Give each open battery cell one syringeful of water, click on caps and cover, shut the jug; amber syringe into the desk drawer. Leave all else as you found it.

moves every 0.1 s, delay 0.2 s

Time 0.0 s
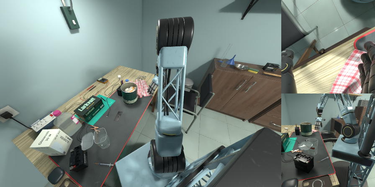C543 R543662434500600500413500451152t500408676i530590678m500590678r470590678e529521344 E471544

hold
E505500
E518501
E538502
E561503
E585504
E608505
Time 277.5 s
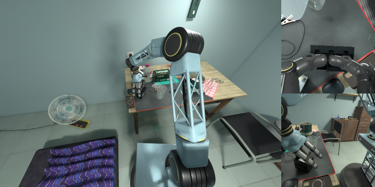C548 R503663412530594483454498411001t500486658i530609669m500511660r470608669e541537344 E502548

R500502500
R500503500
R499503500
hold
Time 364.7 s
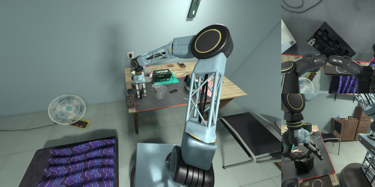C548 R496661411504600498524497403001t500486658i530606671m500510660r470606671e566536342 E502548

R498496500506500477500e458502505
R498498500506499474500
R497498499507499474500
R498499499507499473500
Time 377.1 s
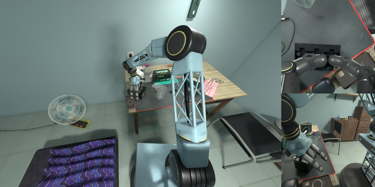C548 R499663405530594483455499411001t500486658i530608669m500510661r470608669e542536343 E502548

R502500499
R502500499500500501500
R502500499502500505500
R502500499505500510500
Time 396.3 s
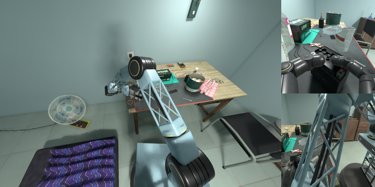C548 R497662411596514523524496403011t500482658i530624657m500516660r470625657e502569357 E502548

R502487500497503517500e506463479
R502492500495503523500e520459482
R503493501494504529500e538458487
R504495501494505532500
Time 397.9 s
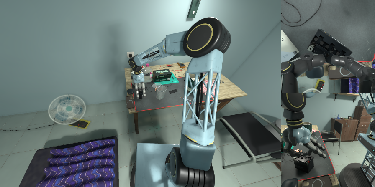C548 R499659411507600499507499400011t500482658i530625657m500516660r470625657e560530337 E502548

hold
hold
R500501500
R501506501500500501500
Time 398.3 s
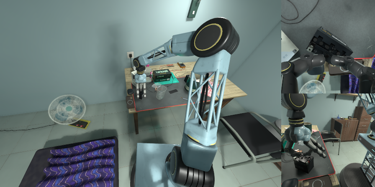C548 R500659411501600498506498400011t500482658i530625657m500516660r470625657e564530337 E502548

R502511502499500502500
R502510501
hold
hold
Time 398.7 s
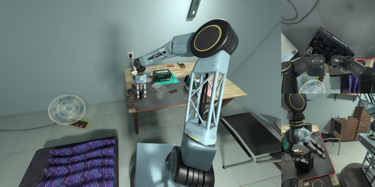C548 R500663411499600497506497400011t500482658i530625657m500516660r470625657e565532339 E502548

hold
hold
R500500500
R500501500
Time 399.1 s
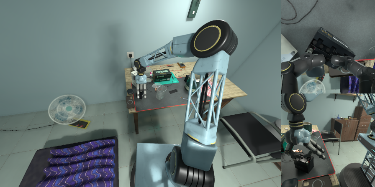C548 R500663411499600498506498400011t500482658i530625657m500516660r470625657e565532339 E502548

R500502500500499501500
R500503500
hold
R500502500
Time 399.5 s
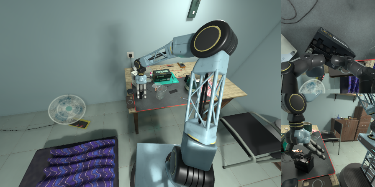C548 R500663411498600498507498400011t500482658i530625657m500516660r470625657e566533339 E502548

R500500500
hold
hold
hold
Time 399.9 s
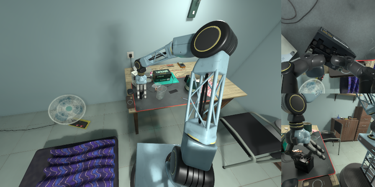C548 R500664411498600498507498400011t500482658i530625657m500516660r470625657e566533339 E502548

hold
hold
Rt500502500m500497499
Rt500505500m500494499
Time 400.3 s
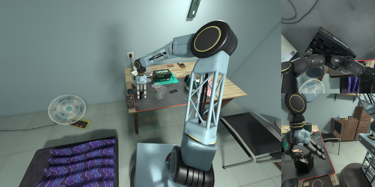C548 R500664411498600498507498400011t500482658i530625657m500516660r470625657e566533339 E502548

Rm500495500
Rt500504500m500495500
Rt500499500m500499500
Rt500501499i500497502m500497498r500498502
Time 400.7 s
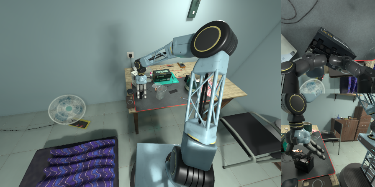C548 R500664411498600498507498400003t500486658i530625657m500511660r470625657e566533339 E502548

R500500500i500494505r500494505
R500498500t500502499i500493506m500496498r500493506
R500496500i500492506r500493505
R500495500t500502499i500492506r500493505
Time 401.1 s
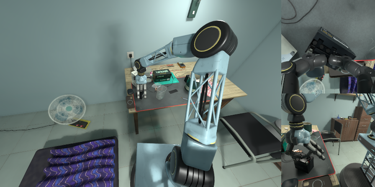C548 R500663411498600498507498400002t500485658i530620661m500510660r470620661e566533339 E502548

R500495500i500494504r500494504
Ri500495503m500498499r500494504
hold
hold
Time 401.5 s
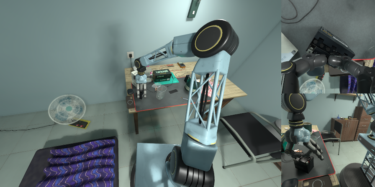C548 R500662411498600498507498400002t500485658i530611667m500510660r470612667e566532338 E502548

R499497499501499494500
R498494499501498488500
R495493499502497481500i500501499r500501499e466501505
R495495500502497477500e460507510
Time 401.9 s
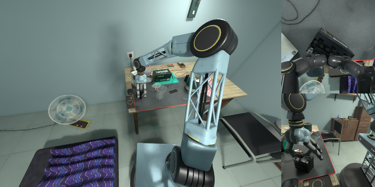C548 R500661411505600498509498400002t500485658i530609669m500510660r470609668e562531338 E502548

R495498500503497473500e460514516
R494498500503497472500e458517518
R495499499504496471500i500499501m500497499r500499501e452519516
R495499499504496470500t500503499i500498502r500497502
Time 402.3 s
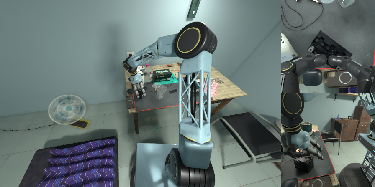C548 R499659411538593502512497401002t500485658i530610668m500510660r470610668e547536343 E502548

R494501498505495469500i500497502r500496502
R494502500506495467500i500497502r500497502
R494502499507495466500
R494503498507495465500
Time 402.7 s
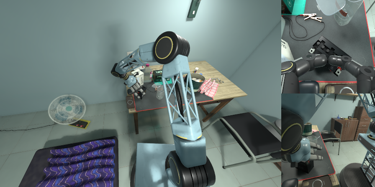C548 R498659411571570510517497402001t500486658i530607670m500510660r470607670e526544348 E502548

R495504498507495467500
R496505499507496471500e458541511
R497505499506497476500e475540516
R499506500504497482500e487534516
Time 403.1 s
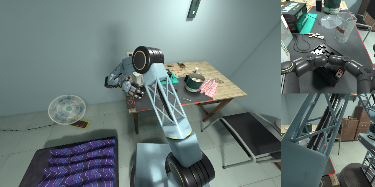C548 R497659411593533520522497402001t500486658i530606670m500510660r470606670e506558352 E502548

R499506500503498487500e492525512
hold
R500502500
Rt500502499
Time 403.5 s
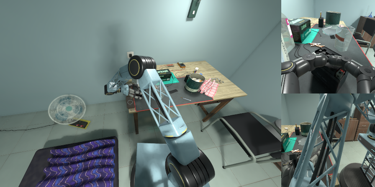C548 R496661411596514523524496403001t500486658i530606670m500510660r470606670e502569356 E502548

Ri500502499r500502499
Ri500503498r500503498
hold
R501501500
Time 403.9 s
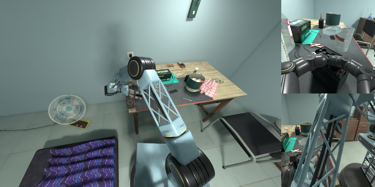C548 R496661411596514523524497403001t500486658i530608669m500510660r470608669e501569357 E502548

R501502500
R501503500
R500502500
R500502500
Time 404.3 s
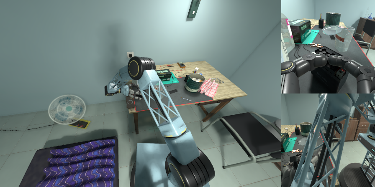C548 R496662411596514523524497403001t500486658i530609668m500510660r470609668e501569357 E502548

R500500500
hold
hold
hold
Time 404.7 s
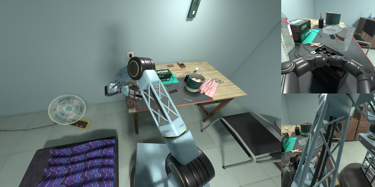C548 R496662411596514523524497403001t500486658i530609668m500510660r470609668e501570357 E502548

hold
hold
Rt500501499i500501500m500498499r500501500
Rt500501500i500501500m500499500r500501500
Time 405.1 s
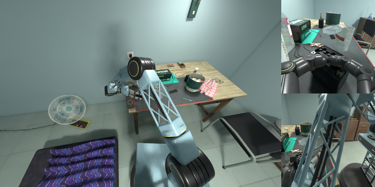C548 R496662411596514523524497403001t500486658i530609668m500510660r470609668e501569357 E502548

Rt500499500i500499500m500501500r500499500
hold
Rt500498500m500502500
Rt500496500i500508495m500505500r500508495
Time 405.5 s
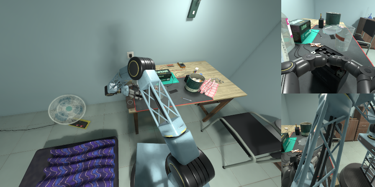C548 R496662411596514523524497403002t500485658i530609669m500511660r470609669e501569357 E502548

Rt500497500i500510493r500510493
Ri500511492r500511492
Ri500508493r500508493
Ri500506495r500506495
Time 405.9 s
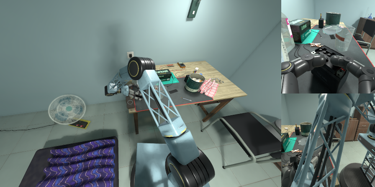C548 R496662411596514523524497403010t500482658i530618662m500515660r470618662e501569357 E502548

Ri500504497
Rr500502498
hold
hold
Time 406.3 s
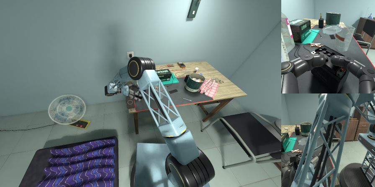C548 R496662411596514523524497403010t500482658i530625657m500516660r470624657e501569357 E502548

R500496500499499502500r500501500e500493496
R500492501499499505500e502485492
R500490501497500511500e508475488
R501492501496501517500e513466484
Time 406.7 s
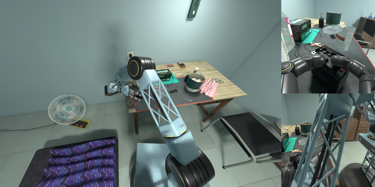C548 R496661411596517524524496403011t500482658i530625657m500516660r470626656e502567355 E502548

R501493501494501525500e527459484
R501493500492501530500
R503494501491501533500
R503495501491502533500
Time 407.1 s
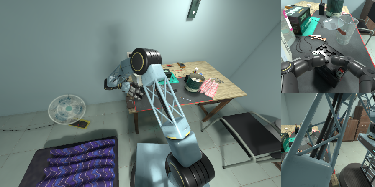C548 R496659411586546520525497403011t500482658i530625657m500516660r470625657e511552350 E502548

R503495501491502532500
R503497501492501531500
R503498501492501530500
R503499501492501529500e557485493
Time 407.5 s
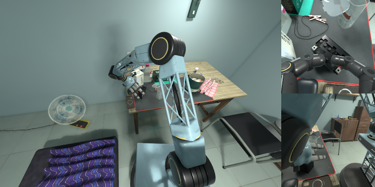C548 R496658411559580512524496403011t500482658i530625657m500516660r470625657e533539345 E502548

R504500502493501528500
R504501501493501527500
R503501501493501526500
R503502501494501522500
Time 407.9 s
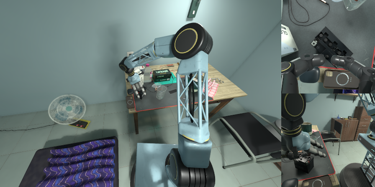C548 R496658411526597503524497403011t500482658i530625657m500516660r470625657e553534342 E502548

R504503501495500517500
R502503500497500510500
R501502500
hold
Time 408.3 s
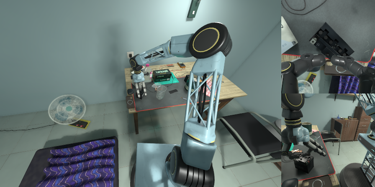C548 R497659412503600497525496403011t500482658i530625657m500516660r470625657e567535342 E502548

R500500500500500501500
hold
hold
R500504500
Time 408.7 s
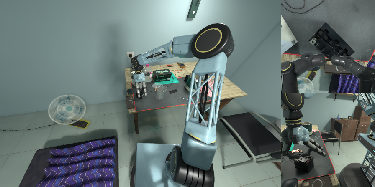C548 R497659412501600497525497403011t500482658i530625657m500516660r470625657e568535342 E502548

R500508500
R501510500
R501508500
hold
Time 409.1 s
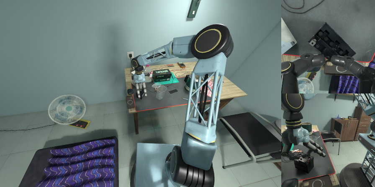C548 R497662412501600497525497403011t500482658i530625657m500516660r470625657e568536343 E502548

hold
hold
R500500500
R500501500
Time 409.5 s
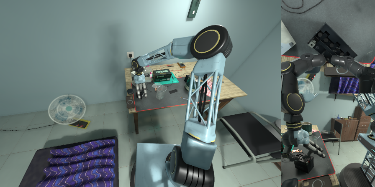C548 R497663412501600497525497403011t500482658i530625657m500516660r470625657e568537343 E502548

R500502500501501501500
R500503500
hold
R500500500
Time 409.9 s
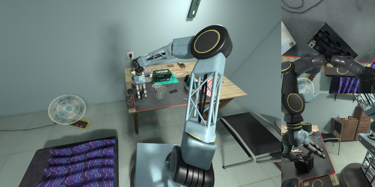C548 R497663412500600498524498403011t500482658i530625657m500516660r470625657e569537343 E502548

hold
hold
hold
hold
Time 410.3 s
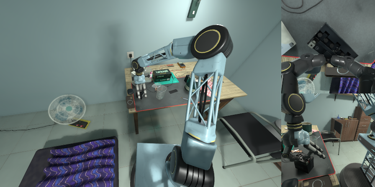C548 R497663412500600498524498403010t500482658i530625657m500516660r470625657e569537343 E502548

hold
Rm500499500
Rt500504500m500495500
Rt500505500
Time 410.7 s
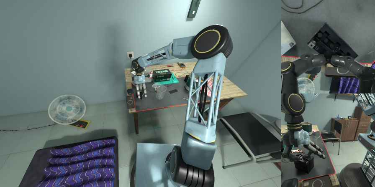C548 R497663412500600498524498403010t500482658i530625657m500516660r470625657e569537343 E502548

Rm500495500
Rt500499500m500499500
Rt500500499i500499501m500496498r500499501
Rt500501499i500495504m500496497r500495504
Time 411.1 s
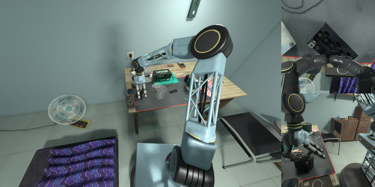C548 R497663412500600498524498403003t500485658i530625657m500512661r470625657e569537343 E502548

R500499500t500502499i500493506m500496498r500493506
R500497500i500493506r500493506
R500496500t500502499i500492506r500492506
R500495500t500502499i500495504r500495504
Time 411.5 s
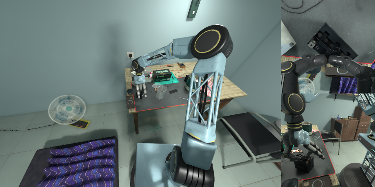C548 R497663412500600498524498403002t500485658i530619662m500510660r470619662e569536343 E502548

R500496500t500503499i500497502
Ri500497502r500497502
Ri500498501m500497499r500499500
Ri500497502
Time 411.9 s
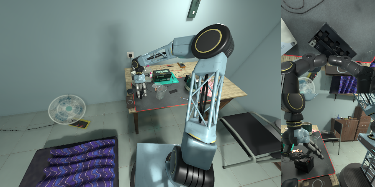C548 R497661412500600498524498403001t500486658i530612667m500510660r470613667e569536342 E502548

Ri500497502r500497502
R500499499500500498500i500497502r500494504
R500496499502500493500
R498494499503499486500
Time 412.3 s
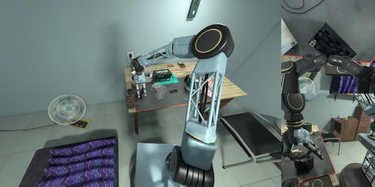C548 R497661412501600498524497403001t500486658i530609669m500510660r470609669e568536342 E502548

R497494499505499480500e463498502
R497496499506499476500e457502505
R498497499507500474500e458509511
R497498499507500472500e456514514
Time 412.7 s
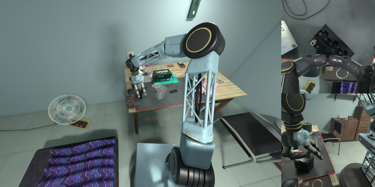C548 R497660411524597503524497403001t500486658i530608670m500510660r470606671e555535343 E502548

R497500499507499472500
R497501499508499471500
R497501498508499470500
R498503499508499468500
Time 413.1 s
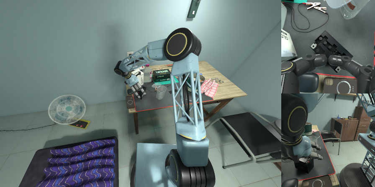C548 R497659411558581512524497403001t500486658i530608670m500510660r470606671e537541348 E502548

R498504499509499467500
R498505499509499468500e445539511
R498505498508499472500e453538510
R499507499506499478500e463531506
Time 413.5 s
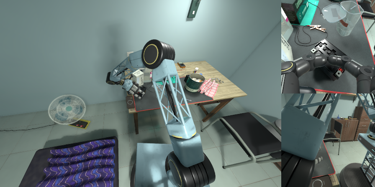C548 R497660411585548520524497403001t500486658i530608670m500510660r470606671e515553352 E502548

R500506499504499485500e469521501
R500505499502500491500
hold
R500500500501500499500
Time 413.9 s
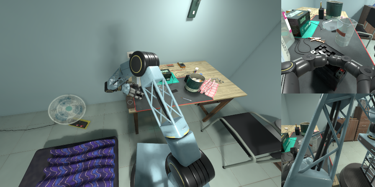C548 R497662410594527522524497403001t500486658i530608670m500510660r470606671e503562353 E502548

hold
hold
hold
R501501500
